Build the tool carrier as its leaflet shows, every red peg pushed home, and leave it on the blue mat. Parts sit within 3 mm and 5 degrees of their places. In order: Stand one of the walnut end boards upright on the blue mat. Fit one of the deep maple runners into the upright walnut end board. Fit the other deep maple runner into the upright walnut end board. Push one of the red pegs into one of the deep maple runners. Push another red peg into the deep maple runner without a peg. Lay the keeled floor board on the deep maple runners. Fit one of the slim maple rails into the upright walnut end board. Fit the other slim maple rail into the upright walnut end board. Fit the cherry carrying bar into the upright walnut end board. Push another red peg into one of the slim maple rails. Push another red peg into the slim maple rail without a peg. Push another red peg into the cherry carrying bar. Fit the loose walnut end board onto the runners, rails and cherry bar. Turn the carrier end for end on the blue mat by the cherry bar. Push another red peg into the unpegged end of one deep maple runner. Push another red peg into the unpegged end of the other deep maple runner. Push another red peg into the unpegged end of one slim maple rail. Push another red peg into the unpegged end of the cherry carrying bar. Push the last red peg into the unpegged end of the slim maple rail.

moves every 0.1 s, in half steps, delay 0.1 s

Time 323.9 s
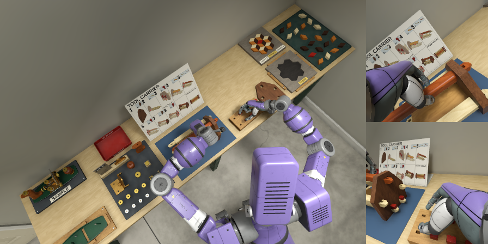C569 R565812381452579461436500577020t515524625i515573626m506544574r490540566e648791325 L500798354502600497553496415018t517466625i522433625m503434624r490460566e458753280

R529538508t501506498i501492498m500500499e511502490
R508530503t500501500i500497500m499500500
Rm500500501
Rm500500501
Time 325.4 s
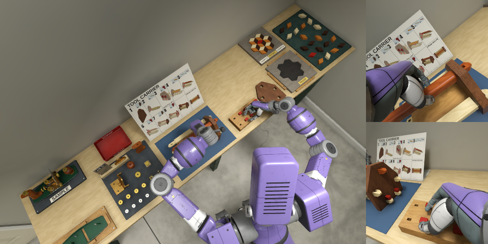C569 R571820383453579460436500577016t515525625i515569626m506543574r490540566e650792323 L500798354502600497553496415018t517466625i522432625m503434624r490460566e458753280

R500530498
R498518500
R500506500
hold
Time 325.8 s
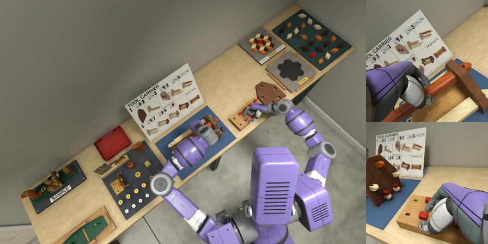C569 R571825383453579460436500577016t515525625i515568626m506543574r490540566e650794322 L500798354502600497553496415018t517466625i522432625m503434624r490460566e458753280

R502500500500502500500
hold
Ri499500499
Rt500504500i500496500
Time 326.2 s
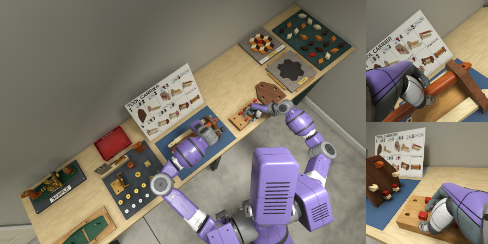C569 R571825383452579461436500577016t515525625i515569626m506543574r490540566e650794321 L500798354502600497553496415018t517466625i522432625m503434624r490460566e458753280

Rt500506500i500494500
R500500498t500501500
Ri500493500
Ri500494500
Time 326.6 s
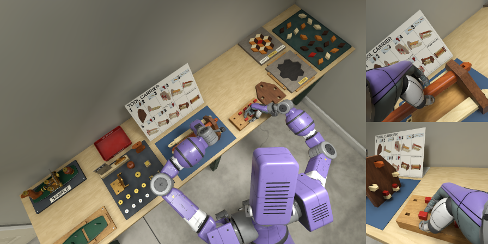C569 R571825382452579461436500577012t515526625i515563626m506543575r490540566e650794321 L500798354502600497553496415018t517466625i522432625m503434624r490460566e458753280

Ri501493500
Ri501493500
Rt501509498i502491497m500500499
Rt502522493i503480491m500500497r500501498
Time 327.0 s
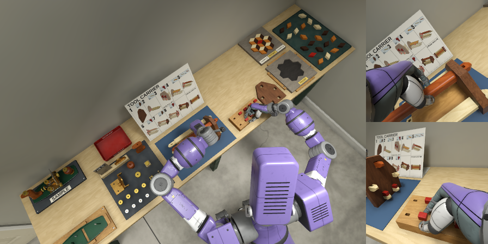C569 R571824383452579461437500577011t515526625i516559627m506543575r490540566e650794321 L500798354502600497553496415018t517466625i522433625m503434624r490460566e458753280

Rt504534487i506470483r500500497
Ri506471484m500500497r500500497
Rt504534486i506470484m500500497r500500497
Rt504536485i506470484m500500497r500500497
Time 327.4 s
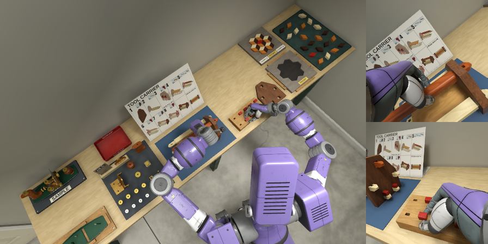C569 R571825382453579460436501577009t515526625i516557625m506544571r490540563e650794322 L500798354502600497553496415018t517466625i522433625m503434624r490460566e458753280

Ri506470484m500500497r500500497
Rt504536485m500500497r500500497
Rm500500497r500501497
Rm500500497
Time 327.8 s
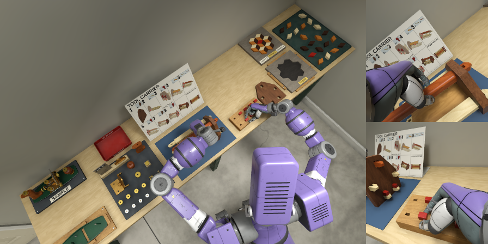C569 R571825382453579460436501577009t515526625i516557625m506544567r490540559e650794322 L500798354502600497553496415018t517466625i522433625m503434624r490460566e458753280

Rm500500497r500501498
Rm500500497r500501499
Rm500501498r500501499
Rr500501499
Rm500501499r500501499
hold
Rt505536485
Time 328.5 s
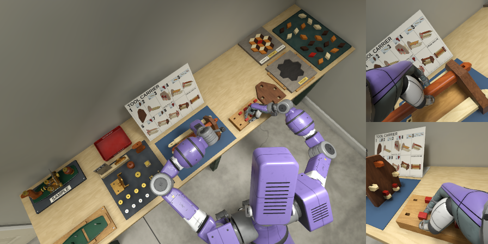C569 R571825383453579460436501577010t515526625i516557625m506545563r490543556e650794322 L500798354502600497553496415018t517466625i522433625m503434624r490460566e458753280

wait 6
Rt502520495i503484494
Rt499500500i500499500
Rt500499500i500501500
Rt500498500
Rt500497499i499501499
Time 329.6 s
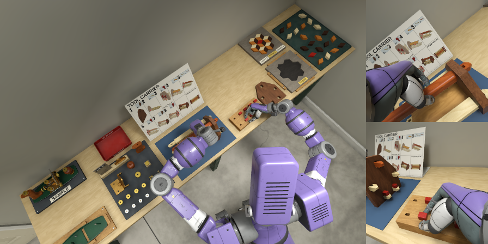C569 R571825383453579461436500577011t515526625i516559626m506545563r490543556e650794322 L500798354502600497553496415018t517466625i522433625m503434624r490460566e458753280

R500500500t500497500i499502500
Rt500495500i499510500m500499504r500499504
Rt501500500i499511500r500497506
Rt500502500i499510500m500499508r500497507
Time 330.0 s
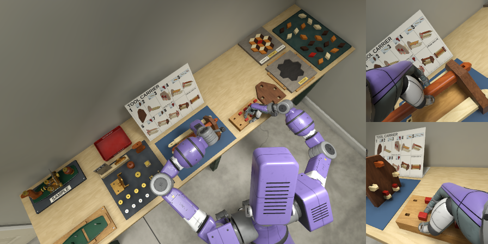C569 R571825383452579461436500577016t515522625i515561625m506545563r490542557e650794321 L500798354502600497553496415018t517466625i522432625m503434624r490460566e458753280

Ri499506500m500500505r500499506
Rt500502500m500501504
Rm500500502
Rt500501500i500501500m500500502r500500501
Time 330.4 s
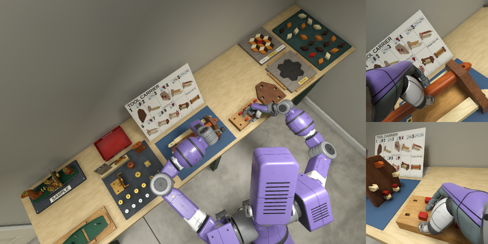C569 R571825383452579461436500577019t515524625i515571625m507544571r490540565e650794321 L500798354502600497553496415018t517466625i522432625m503434624r490460566e458753280

Ri500500499m500500502r500500501
Ri500499500
R500494500i500498500m500500502
R500480500i500497501
R500470500
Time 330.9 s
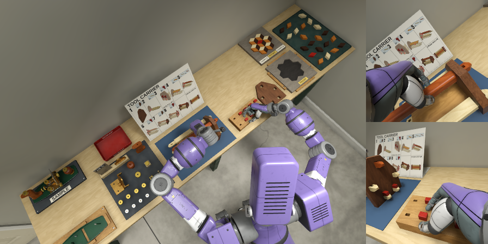C569 R571824383452579461436500577018t515525625i515571625m507544574r490540566e650794322 L500798354502600497553496415018t517466625i522433625m503434624r490460566e458753280

R500468500i500498500
R500476500
hold
hold
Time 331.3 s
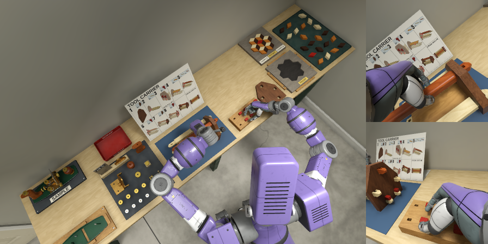C569 R571818383452579461436500577016t515525625i515568625m507544574r490540566e651792322 L500798354502600497553496415018t517466625i522433625m503434624r490460566e458753280

hold
hold
R500514498
R498528498
R498532500
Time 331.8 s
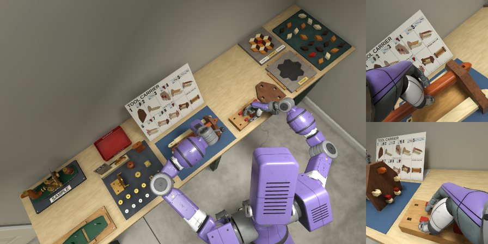C569 R571820382452579461436500577016t515525625i515568625m507544574r490540566e651792322 L500798354502600497553496415018t517466625i522432625m503434624r490460566e458753280

R500524500
R500514500
hold
hold
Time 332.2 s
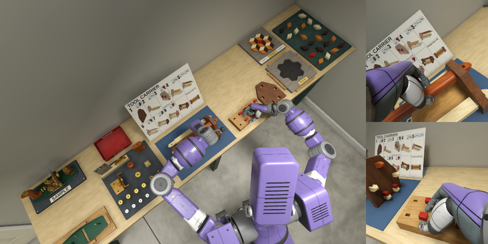C569 R571824383452579461436500577016t515525625i515568625m507544574r490540566e650794322 L500798354502600497553496415018t517466625i522432625m503434624r490460566e458753280

hold
Rt500501500i500495500
hold
Ri500495500
Ri501495500
Ri501495500
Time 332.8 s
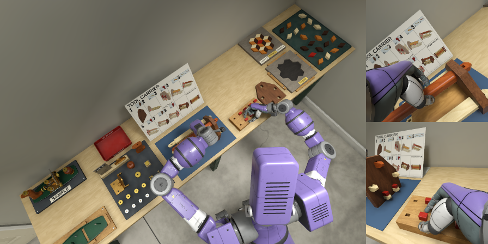C569 R571824383452579461436500577014t515525625i515564625m507544574r490540566e650794322 L500798354502600497553496415018t517466625i522432625m503434624r490460566e458753280

Ri501495500
Ri500495500
Ri500495500
Rt500505499i500497499
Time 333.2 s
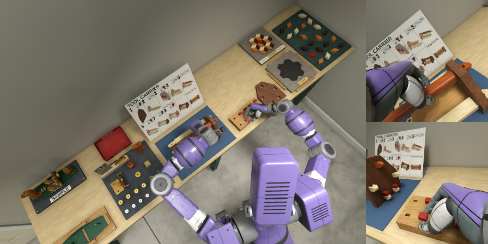C569 R571824383452579461436500577012t515525625i516558626m507544574r490540566e650794322 L500798354502600497553496415018t517466625i522433625m503434624r490460566e458753280

Rt501516496i502487495m500499498r500500498
Rt502526491i504477488m500500497r500500497
Rt503530487i506470483m500500497r500500497
Rm500500497r500500497
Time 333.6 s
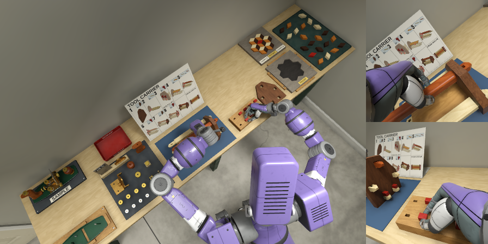C569 R570825383452579461436500577003t515532623i517555625m507544572r490540564e650794322 L500798354502600497553496415018t517466625i522433625m503434624r490460566e458753280

Rt503529488i504470483m500500497r500500497
Rm500500497r500500497
Rm500500497r500500497
hold
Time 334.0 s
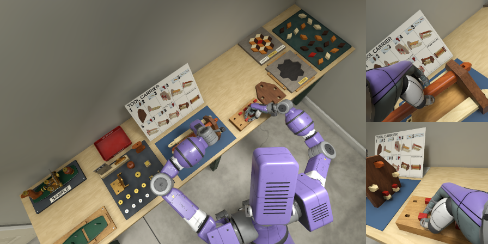C569 R571825383452579461436500577002t515532623i517555625m507544569r490540560e650794322 L500798354502600497553496415018t517466625i522433625m503434624r490460566e458753280

Rt504529487m500500497r500501498
hold
R500490500m500500497r500501498
R500472500
R498452500
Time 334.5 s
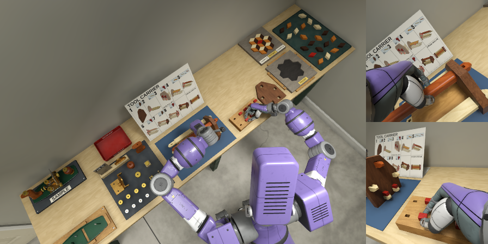C569 R571824383452579461436500577002t515533623i517555625m507544565r490541557e650794322 L500798354502600497553496415018t517466625i522433625m503434624r490460566e458753280

R492438499m500501499r500502499
R466438503498500500500
R426454508494502503500
R393468513493504505500e429498544
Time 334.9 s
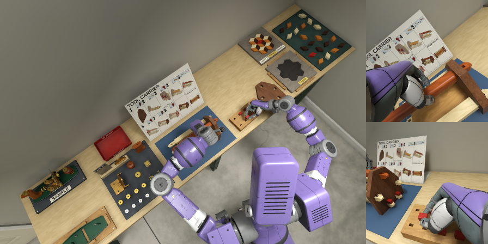C569 R568813383452579461437500577002t515533623i517555625m507545563r490543556e649791324 L500798354502600497553496415018t517466625i522432625m503434624r490460566e458753280

R381472515493504505500
R383470514493506505500
R385472512493506505500
R383474513493506505500
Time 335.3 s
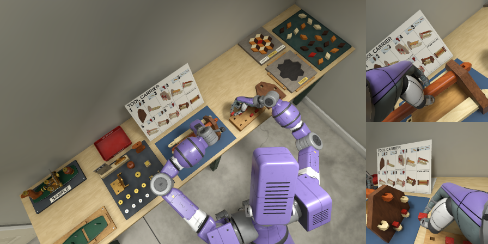C569 R545806386449575457439503579002t515533623i517555625m507545563r490543556e633790333 L500798354502600497553496415018t517466625i522432625m503434624r490460566e458753280

R390480507494504503500t505529488
R409488497496504503500
R433500485
R461508483
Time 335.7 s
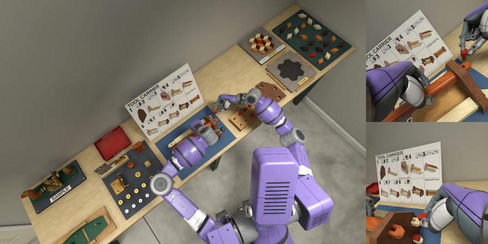C569 R522802387446571455441505580002t516533623i517555625m507545563r490543556e614789339 L500798354502600497553496415018t517466625i522433625m503434624r490460566e458753280

R484506490
R497502496
hold
hold
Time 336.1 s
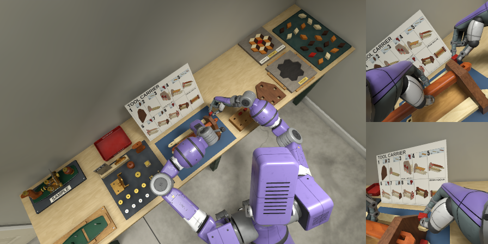C569 R517803385445571456441505581002t516533623i517555625m507545563r490543556e612790338 L500798354502600497553496415018t517466625i522432625m503434624r490460566e458753280

hold
R493506495500500498500
R486512490499500496500
R486516490501500496500
R495514495503500495500
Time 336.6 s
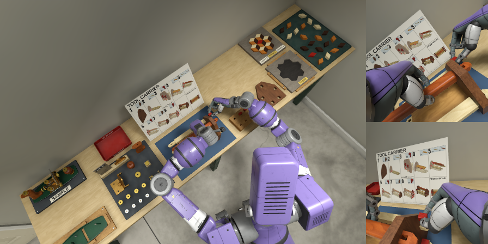C569 R516804384446572456441506581002t516533623i517555625m507545563r490543556e611790338 L500798354502600497553496415018t517466625i522432625m503434624r490460566e458753280

R500510498
Rt506529487
hold
hold
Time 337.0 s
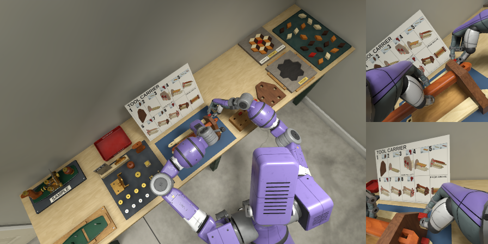C569 R515806383448573457442506581003t516532623i517555625m507545563r490543556e611790338 L500798354502600497553496415018t517466625i522432625m503434624r490460566e458753280

R500504498501502496500
R498508498503502494500
R495512497505502491500
R495514497505502491500
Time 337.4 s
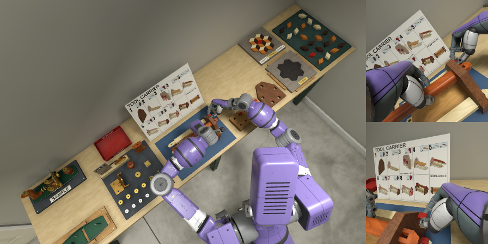C569 R515808383449575458443507582003t517533623i517555625m507545563r490543556e611790338 L500798354502600497553496415018t517466625i522432625m503434624r490460566e458753280

R497512496503502494500
R497512496
R498514498502500498500
R498514498
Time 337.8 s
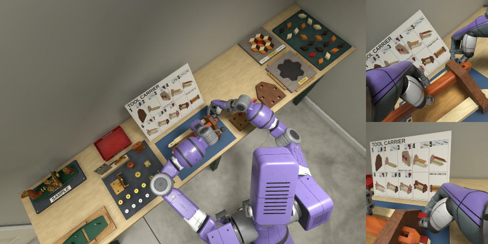C569 R515810383452578460444507582002t517533623i517555625m507545563r490543556e610790338 L500798354502600497553496415018t517466625i522432625m503434624r490460566e458753280

R497510496
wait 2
Rt502515495i502484493
Rt500499500i500499500
Ri500501500
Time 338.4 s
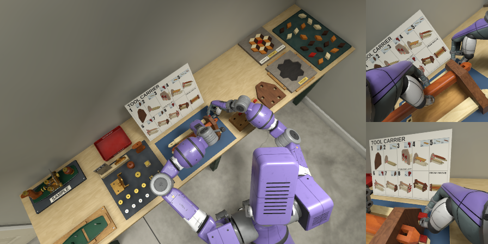C569 R515811383452579461444507582003t516532623i517556625m507545563r490543556e610791338 L500798354502600497553496415018t517466625i522432625m503434624r490460566e458753280

R500504498t500499500i500501500
Rt500499500i500501500
Rt500498500i500502500
Rt500493500i500509499m500498503r500498504
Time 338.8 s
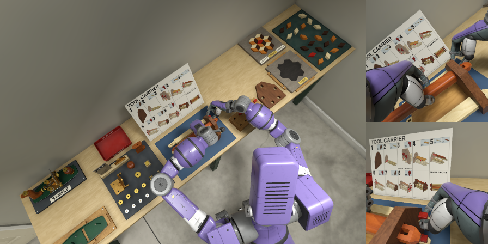C569 R514812382452579461444507582007t516530623i517558625m507545563r490543556e610791338 L500798354502600497553496415018t517466625i522432625m503434624r490460566e458753280

Rt499495501i498510500m500497505r500497506
Rt499498501i498507500m500499507r500497507
Rm500500506r500499506
R505490503m500500503r500500504e507488505
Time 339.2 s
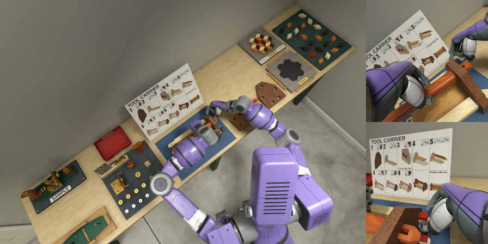C569 R515812382452579461444507582015t515525624i515568625m507543569r490540562e610791338 L500798354502600497553496415018t517466625i522432625m503434624r490460566e458753280

R514474510m499500502
R533462520m499500502r500500501
R557462528502500500500r500500501
R585474530506496497500m500501502
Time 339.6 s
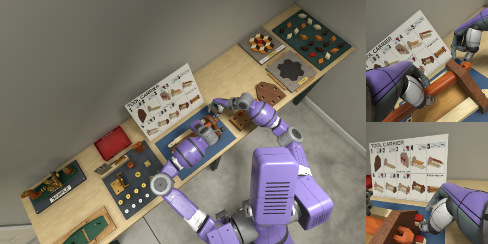C569 R519807385452579461444507582014t515526624i515568625m506542572r490540565e612788339 L500798354502600497553496415018t517466625i522432625m503434624r490460566e458753280

R606498523509494495500
R615518514509492495500
R621526513511492494500m500501501
R617528512511490494500
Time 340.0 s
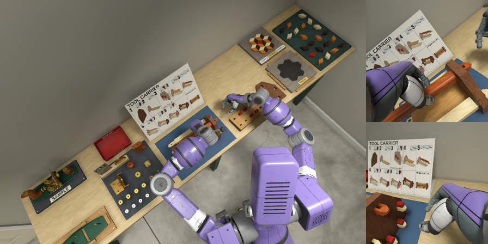C569 R541807390456583464441503580015t515526624i515568625m506543573r490540566e625787337 L500798354502600497553496415018t517466625i522432625m503434624r490460566e458753280

R611530511511492494500m500500501
R582534509507494495500
R547544503504496497500e528504484
R518540501
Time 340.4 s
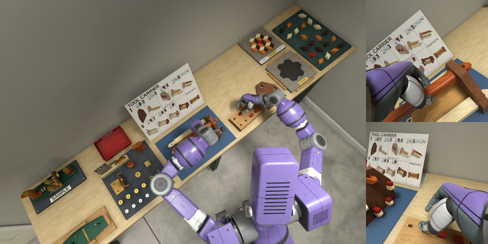C569 R560812392461586468437500578015t515526624i515568625m506543574r490540566e638788332 L500798354502600497553496415018t517466625i522432625m503434624r490460566e458753280

R504520499
R500504500
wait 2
R502514500
R502530500500498500500
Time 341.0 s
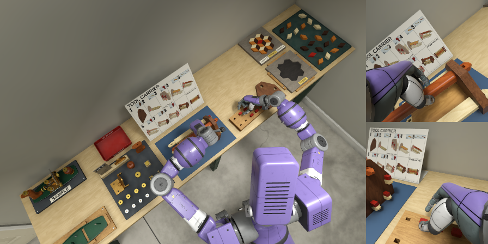C569 R562818392461586468436500577015t515526624i515568625m506543574r490540566e640789330 L500798354502600497553496415018t517466625i522432625m503434624r490460566e458753280

R502536500
R502528500
R500516500
R500506500
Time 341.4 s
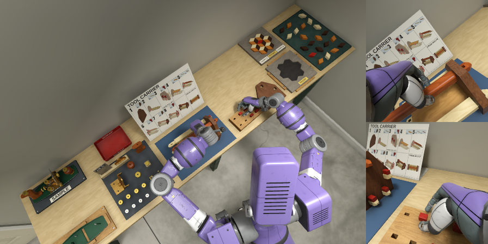C569 R563824392462586468436500576015t515526624i515568625m506543574r490540566e640791330 L500798354502600497553496415018t517466625i522432625m503434624r490460566e458753280

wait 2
Rt500503500i500498500
Rt500505500i500496500
Rt500505500i500496500
Rt499505500i500495500
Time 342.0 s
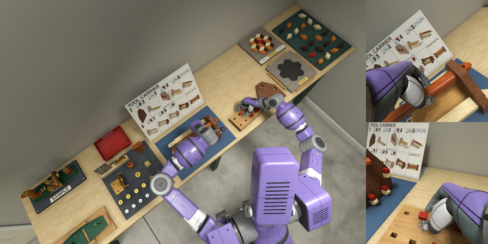C569 R562824392462586468436500576012t515528624i515566625m506543574r490540566e639792329 L500798354502600497553496415018t517466625i522432625m503434624r490460566e458753280

Rt499504500i500495500
Rt500504500i501495500
Rt500505500i501495500
Rt500501500i500499500
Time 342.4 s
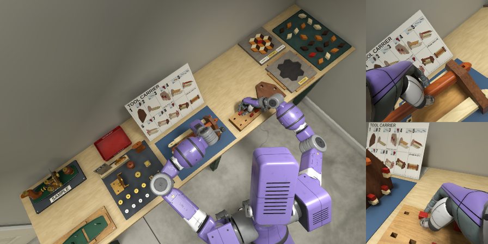C569 R562824392462586468436500576004t515533625i515561625m506543574r490540566e639792329 L500798354502600497553496415018t517466625i522432625m503434624r490460566e458753280

Rt501512496i502488496m500500498r500500499
Rt503524489i504476489m500500497r500500497
Rt504532484i506469483m500500497
Rm500500497r500500497
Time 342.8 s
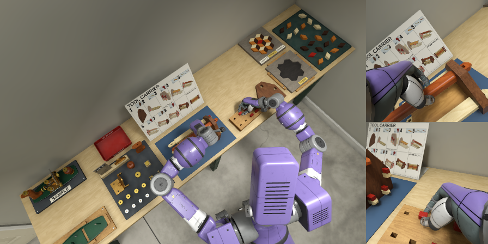C569 R563824392462587468436500576000t515536624i517559625m506543573r490540565e639792329 L500798354502600497553496415018t517466625i522432625m503434624r490460566e458753280

Ri504469484m500500497r500500497
Rm500500497
Rm500500497r500500497
R500496500
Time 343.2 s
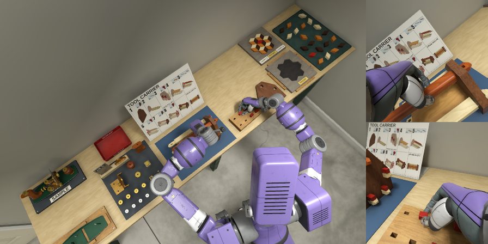C569 R562824392462586468436500576000t514537624i516559625m506544569r490540561e639792329 L500798354502600497553496415018t517466625i522432625m503434624r490460566e458753280

R500480500m500500497r500501497
R500460500
R497442496t506530486m500500497r500501498
R488434488
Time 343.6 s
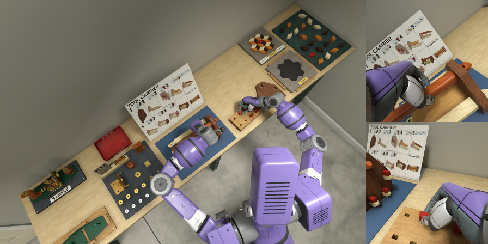C569 R562821392461586468436500577000t514537623i516559625m506544566r490541558e640790330 L500798354502600497553496415018t517466625i522432625m503434624r490460566e458753280

R464442461496504503500
R438454432495506507500m500501499r500501499
R424462416493506509500
R419462414493506511500e498502500
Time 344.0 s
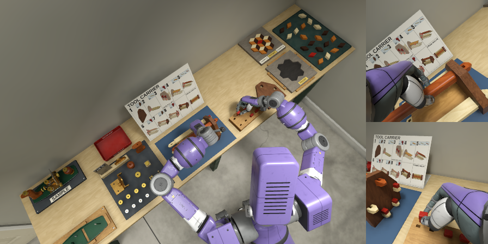C569 R555809385459585467437500578000t515537624i516559625m507544564r490542556e641788330 L500798354502600497553496415018t517466625i522432625m503434624r490460566e458753280

R422468418493506509500
R429476425493506507500
R441492442495504505500
R454506460
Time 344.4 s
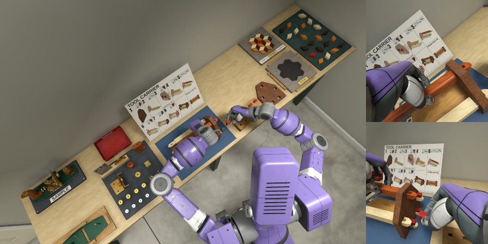C569 R539802368453581466441500581000t515537624i516559625m507545563r490543556e639789331 L500798354502600497553496415018t517466625i522432625m503434624r490460566e458753280

R475508481498500502500
R491502493
hold
hold
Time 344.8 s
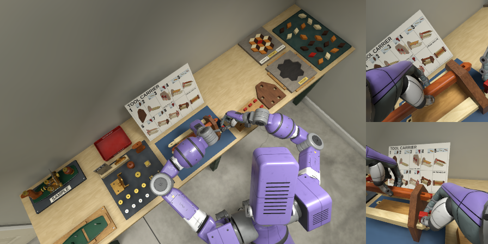C569 R533803362451580465442500581000t515537624i516559625m507545563r490543556e636791332 L500798354502600497553496415018t517466625i522432625m503434624r490460566e458753280

hold
hold
R502502502
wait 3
R491504493500502502500
R484510488502504502500
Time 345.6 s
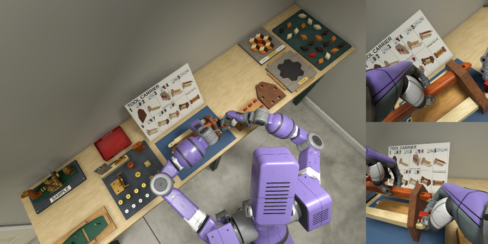C569 R533803363451580465442500581000t515537624i516559625m507545563r490543556e636791331 L500798354502600497553496415018t517466625i522432625m503434624r490460566e458753280

R486514488
R493516495502502498500t507530486r500501500
R498510498502500498500
R500504498
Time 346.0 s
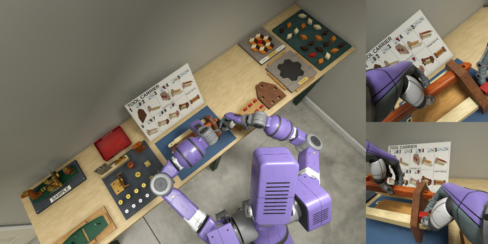C569 R531806361450580467443499582000t515537624i516559625m507545563r490543556e635793331 L500798354502600497553496415018t517466625i522432625m503434624r490460566e458753280

hold
hold
R500492498
R500486498
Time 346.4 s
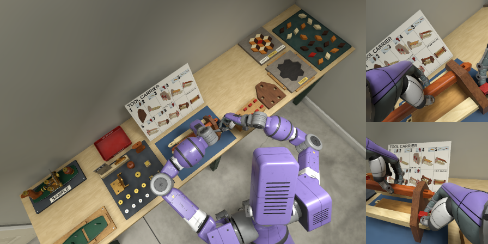C569 R531806361451581467443499582000t517536624i516559625m507545563r490544556e635793331 L500798354502600497553496415018t517466625i522433625m503434624r490460566e458753280

R498486500
hold
hold
hold
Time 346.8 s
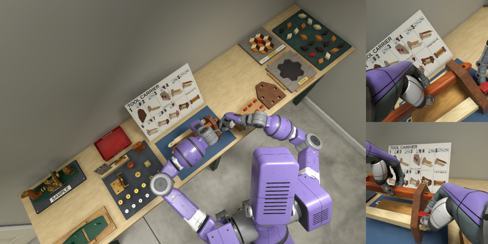C569 R531804361451581467443499582000t517536624i516559625m507545563r490544556e635792332 L500798354502600497553496415018t517466625i522433625m503434624r490460566e458753280

hold
hold
R500500498
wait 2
Rt504530486
hold
